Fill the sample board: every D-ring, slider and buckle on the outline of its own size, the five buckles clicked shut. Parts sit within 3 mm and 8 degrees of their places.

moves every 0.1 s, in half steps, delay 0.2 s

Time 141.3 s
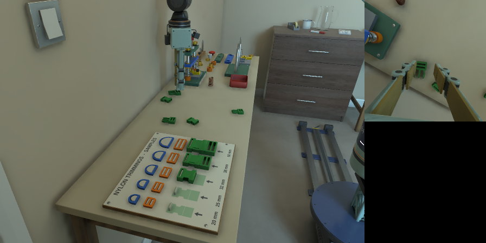C529 R497608535500600499516499401051e594460513

R500502502502498500500
hold
R500500500
R500502500
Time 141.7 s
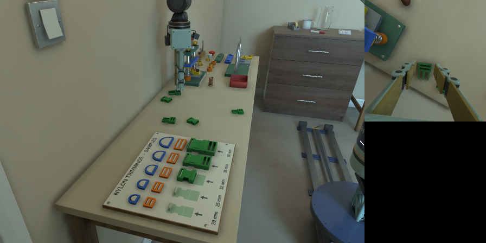C529 R497609537500600499517499401051e594461515

R498514498
R497526497
R498530498
R500524500
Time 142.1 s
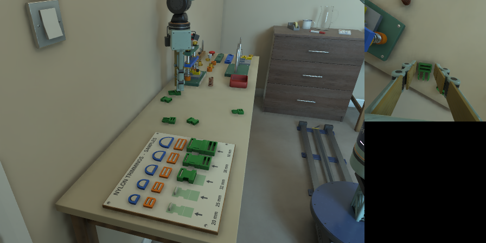C529 R497611537500600500517500401051e593462515

R500516500
R500512500
hold
hold
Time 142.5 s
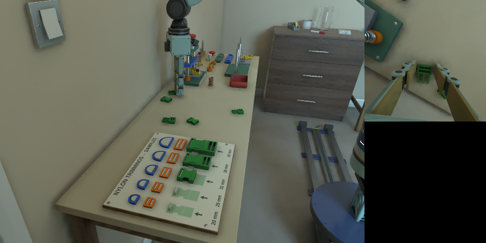C529 R496616537500600500517500401051e591464516

R500498500500500500481
hold
hold
hold
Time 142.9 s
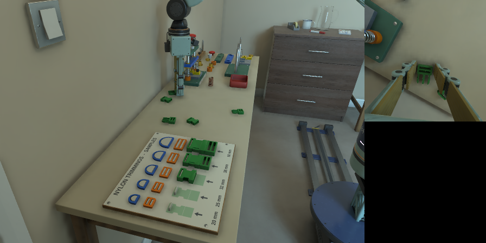C529 R496616537500600500517500401051e591464516

hold
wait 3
R500480500
R500462498
R502452491
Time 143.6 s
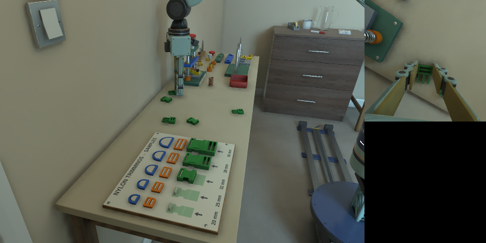C529 R496616537500600500517500401040e591464516

R502462483500502500500
R506472462500504500500
R509484439500506500500
R514494415502506498500
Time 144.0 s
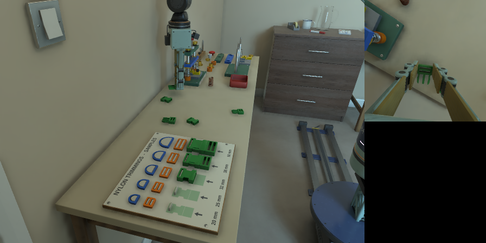C529 R497608535500600500516500401040e594460514

R518496402500508498500
R518498394500508498500
R520502391498508498500
R519500389498508498500
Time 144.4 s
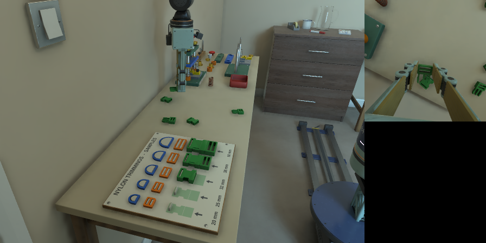C529 R500605519500600501511501401040e597455504

R518498394498510498500
R518500394498510498500
R518500394498508498500
R518500392496508499500
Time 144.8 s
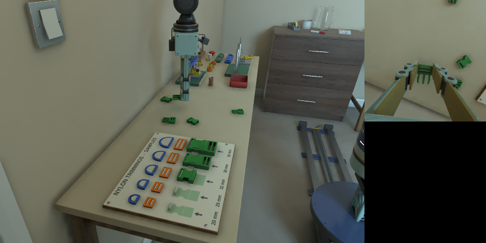C529 R504606496500600501504501400040e599451491

R518500392496508501500
R518500394498510500500
R520500391498510498500
R518500394498508498500
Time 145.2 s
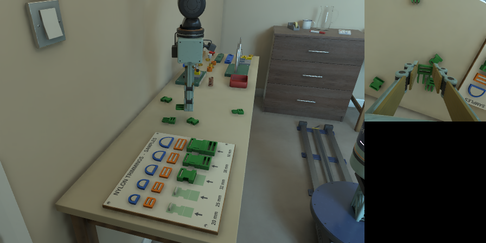C529 R507606473500600501498501400040e601449479

R518500392498508498500
R518500392496508499500
R518500392496510501500
R518500394498510500500
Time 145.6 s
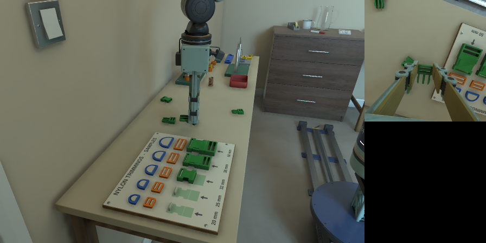C529 R512606450500600501491501400040e603448466

R518500394498508498500
R518502394498508498500
R518500392496508499500
R518498392496508501500
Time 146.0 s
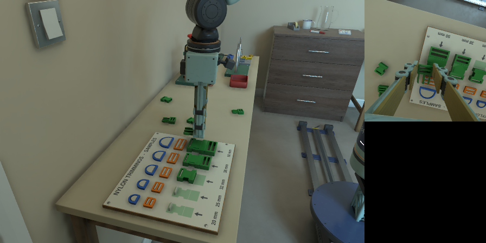C529 R515605428500600501484501401040e605449453

R518500392498508500500
R518504396498508500500
R517508400498508500500
R514512415
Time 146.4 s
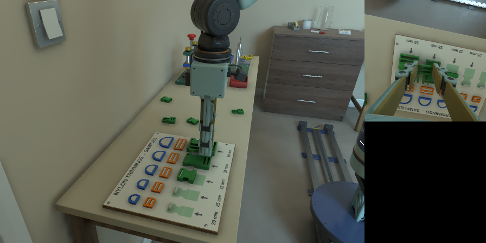C529 R519606405500600501478501402040e608452441

R512514432496502501500
R507510456
R505508474
R502506489
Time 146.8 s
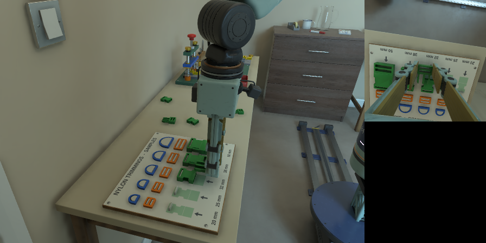C529 R523608386500600501474501403040e609455430

hold
hold
hold
R500510500
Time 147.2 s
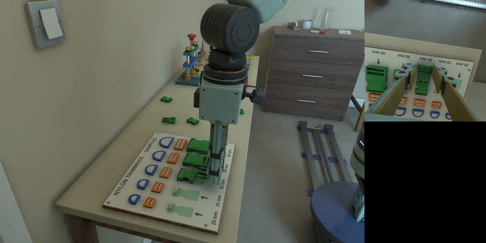C529 R523609383500600500474500403040e609456428

R500520500
R500524500
R500516500
R496510501
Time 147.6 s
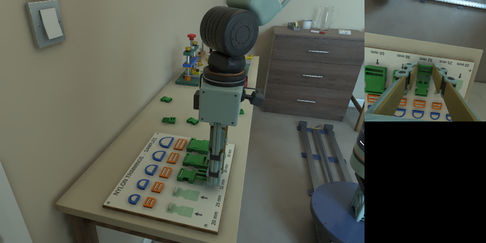C529 R523611383500600500474500403040e608457428

R492506502
R482502504
R473502508
R467502509
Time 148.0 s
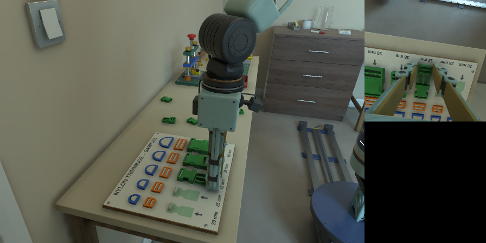C529 R523613383500600500474500403040e607459428

R469502509
R475500507
R483500506
R486500503
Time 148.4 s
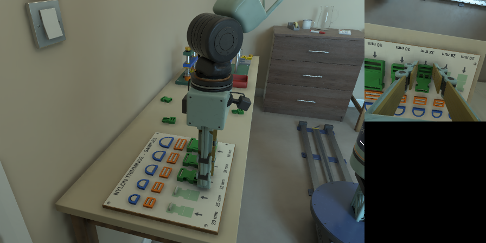C529 R517614385500600500474500403040e603462429

R488500503
R488502503
hold
R494502499
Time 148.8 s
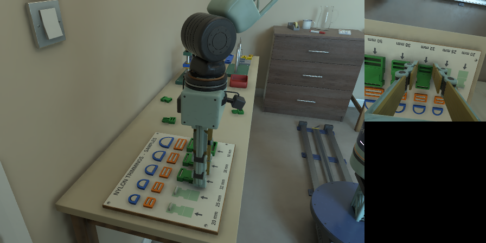C529 R515613385501600500474500403040e602463429

R500502498
R504502499
R504500499
hold
hold
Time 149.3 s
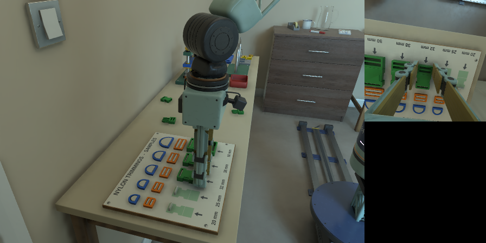C529 R515614385500600500474500403040e603463429

hold
hold
R500500500500500500510
R500500500500500500507
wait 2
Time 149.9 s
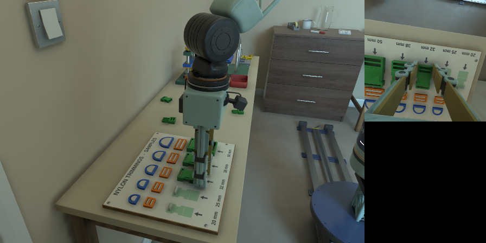C529 R515614385500600500474500403040e603462429

R498500500
hold
hold
hold
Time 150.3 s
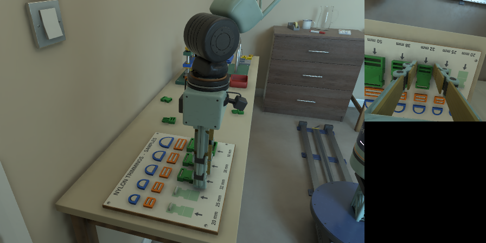C529 R515614385500600500474500403047e603463429

R500484500
R500470502
R499464506
R495472515500502500497
R492480537
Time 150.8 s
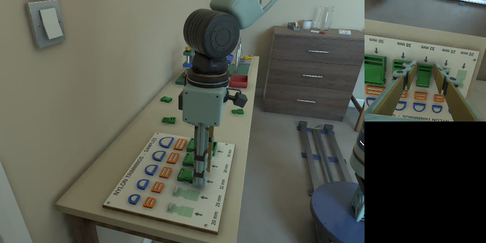C529 R515610385499600500474500403047e604461430

R486486560500504500500
R481494584500504498500
R477498601500506498500
R474500608500506500500
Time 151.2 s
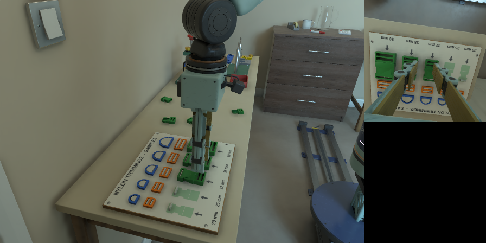C529 R513606393499600500472499404044e605458434

R476500607500506500500
R478502607502506500500
R476502607502506500500
R476498607502506500500
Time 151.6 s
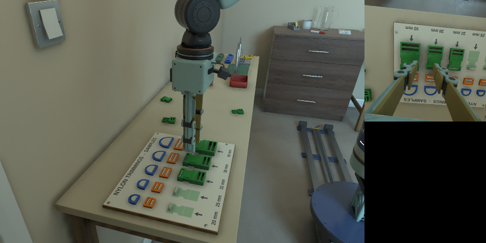C529 R508605414500600498468498405044e602455447

R474500608504506499500
R474500608504506501500
R476500605502506502500
R476500607502506502500
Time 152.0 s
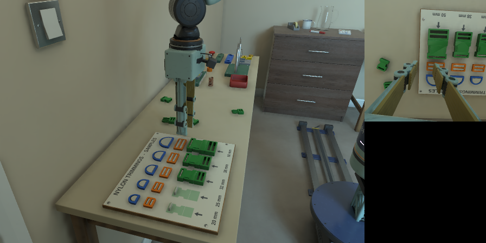C529 R503606437500600498464499407044e598455460

R476502607502506500500
R476502607502506500500
R476500607
R476500605504506501500
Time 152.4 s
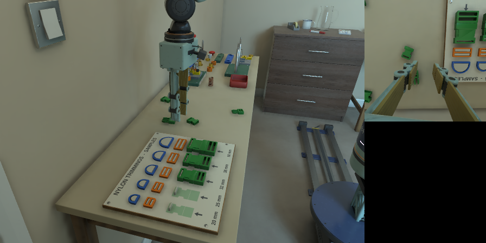C529 R498606460500600499460499408044e595456472

R476500605504506501500
R476500607502506502500
R474500608502506502500
R476504605502506502500
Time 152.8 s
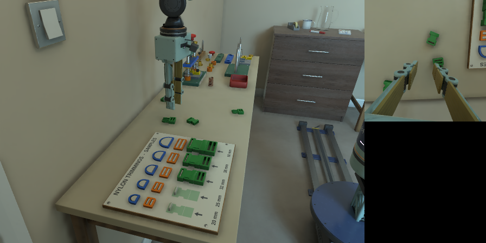C529 R493606482500600499457499410044e592459485

R478510597
R482514586502502502500
R484514569
R489514545
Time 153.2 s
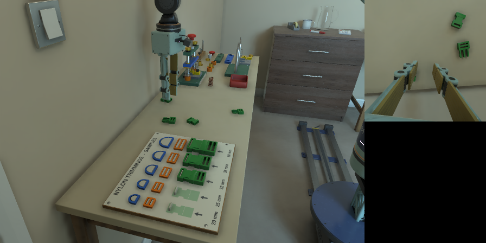C529 R487606505500600499454499411044e589463497

R493510526502502502500
hold
R500502502
R502500500502500500500
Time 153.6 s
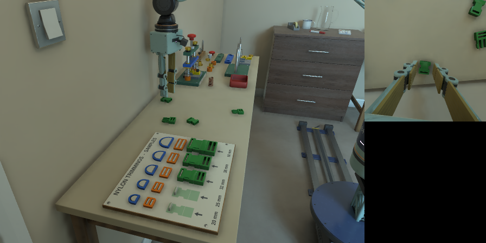C529 R485609516500600499453499412044e587467504

R500500500
hold
R500502498
R500514498
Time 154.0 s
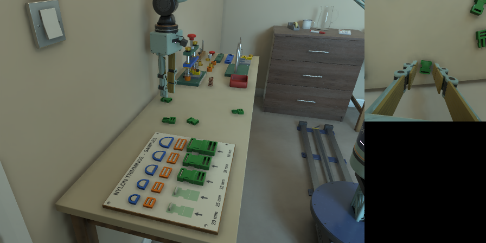C529 R485609516500600500452500412044e587467503

R497526497
R498530498
R500526498
R500516500
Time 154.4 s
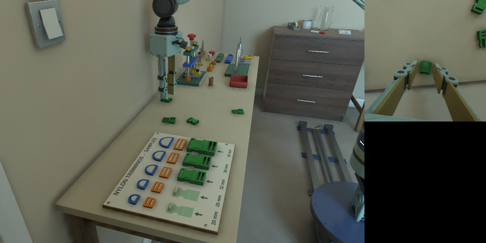C529 R485612516500600500452500412044e586469503

R500508500
hold
R500500500500500500485
R500500500
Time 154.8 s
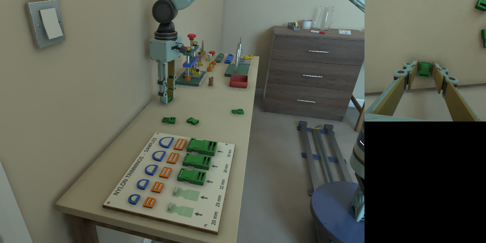C529 R484616515500600500452500412044e585471503

hold
hold
hold
R500500500500500500493
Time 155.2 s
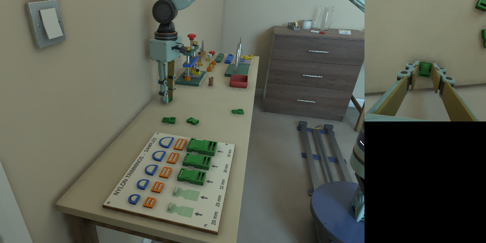C529 R484616516500600500452500412034e585471503

R500500500500500500504
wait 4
R500480500
R500460498
R503452493
R502464483
R504476462500498500500
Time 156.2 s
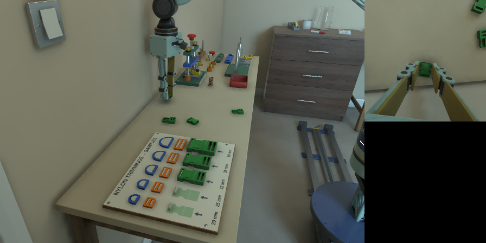C529 R485610515500600500452500412034e586468503

R507482439500496500500
R511492416502496500500
R511498399502496498500
R512500393500494498500
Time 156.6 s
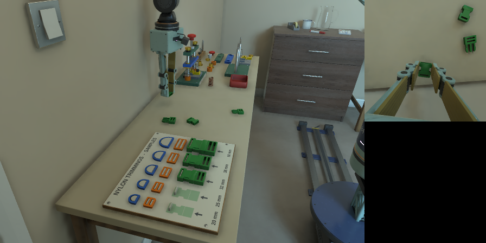C529 R486606506499600500454500411034e589464499

R514500393498494498500
R514498393498494498500
R514500393498494498500
R514500393
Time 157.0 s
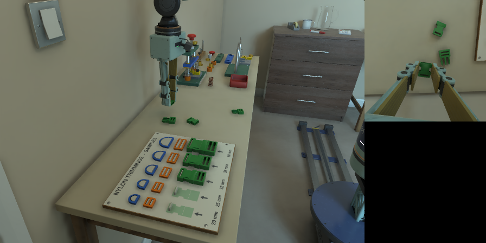C529 R489606483500600501457501410034e590461486

R514500393498496500500
R513500391498494500500
R513500391498494500500
R514500393498494498500
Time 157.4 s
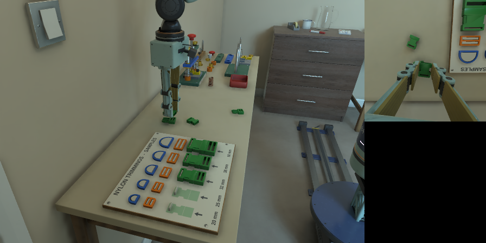C529 R492606460500600501460501408034e592460473

R514500393496494499500
R514500393496494499500
R514500393
R514500393498496500500
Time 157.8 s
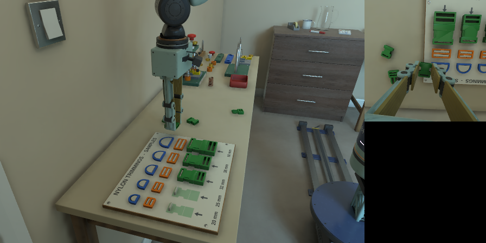C529 R495606438500600501465501407034e593461460

R512500393498494500500
R512500393498494500500
R514500393498494500500
R513502391498494500500
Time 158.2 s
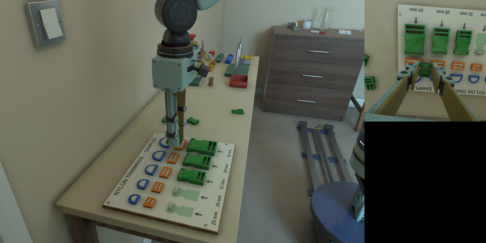C529 R497605415500600501468501405034e595463448

R514502393
R512504395496496501500
R513506401496496501500
R511510416
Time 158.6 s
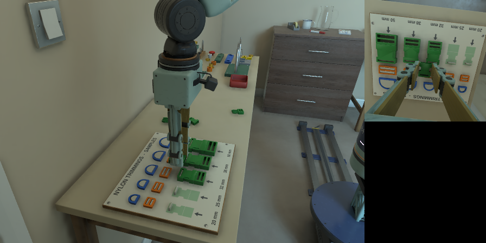C529 R501606392501600501471501404034e596467435

R508514431498498498500
R506512454
R502510473
R502504489
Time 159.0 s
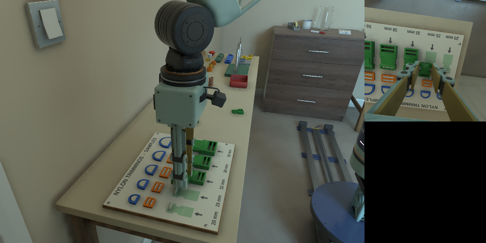C529 R503608375501600501473501404034e597473424

hold
R500500500
hold
R500502500
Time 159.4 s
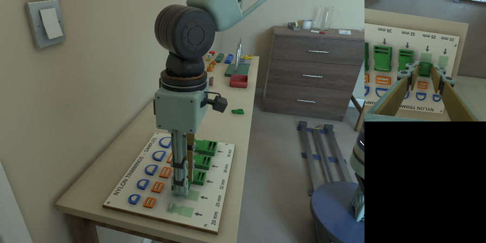C529 R503609373501600500473500404034e597474423

R500506500
R500512500
R500516500
R500518500
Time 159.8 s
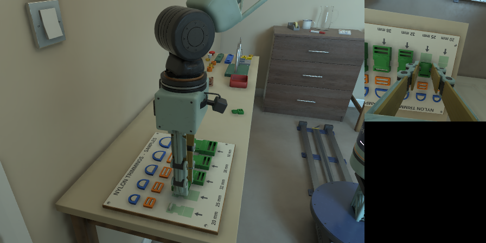C529 R503610373501600500473500404034e597474423

R502516500
R500516500
hold
R500504500500500500510
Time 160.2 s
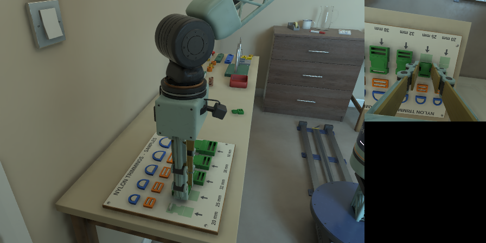C529 R503613373501600500473500404034e596476422

R500502500500500500506
hold
hold
hold
